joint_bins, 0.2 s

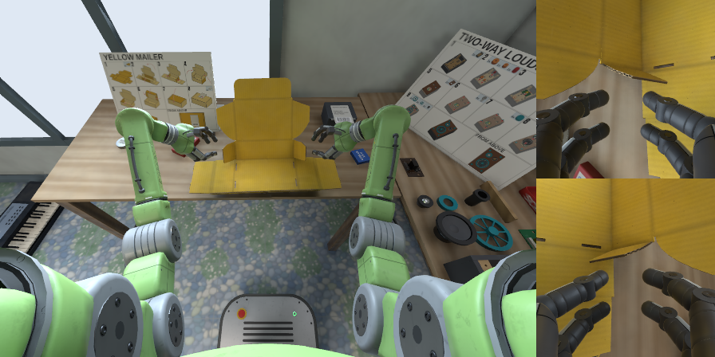R joints 15 8 50 60 82 -123 32, 639 -181 91, 37 54 -76, 89 2 45, 32, tips 18 -24 147, 18 24 146, -18 24 147, -18 -24 147. L joints 18 2 61 53 80 -120 28, 632 208 91, 39 -52 -76, -89 -2 -45, 32, tips 18 24 147, 18 -24 147, -18 -24 146, -18 24 146. Torso joints 611. Base. Head 0 55. Camera 118 0 646, 56 0 -83, 0 -100 0

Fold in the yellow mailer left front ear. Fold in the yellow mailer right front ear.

128 130 126 126 127 129 127 64 128 128 128 128 128 128 128 128 128 128 128 128 128 131 126 126 127 129 127 65 128 128 128 128 128 128 128 128 128 128 128 128 128 90 128 128 128 128
